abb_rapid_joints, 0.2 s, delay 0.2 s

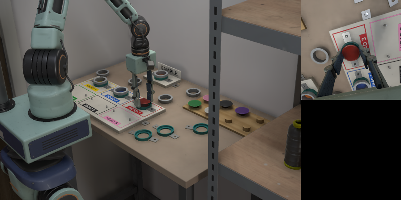R joints -43 34 -41 124 40 35 61, 419 49 46, 0 0 -100, -100 -2 0, 48. Torso joints 399. Base. Camera -537 -1224 876, 54 70 -47, 77 -63 -5
MoveAbsJ [-42.6,34.3,-41.2,124.5,39.9,34.9,61.0], vmax, fine, tool0;
g_MoveTo 48.2;
Set_torso [399.1];
Set_base [0.0,0.0,0.0];

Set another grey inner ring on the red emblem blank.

MoveAbsJ [-42.7,34.2,-41.3,124.5,39.7,35.0,61.2], vmax, fine, tool0;
g_MoveTo 55.3;
